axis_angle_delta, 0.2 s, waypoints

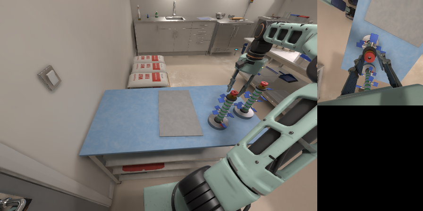R 444 -363 287, 0 0 -100, 84 54 0, 44. Base. Camera 1 123 681, 70 -10 -71, -15 -99 0

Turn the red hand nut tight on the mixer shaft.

position: -0.1 0.0 0.0; rotation: 0.00 0.00 1.00 28.5
base: 0.0 0.0 0.0
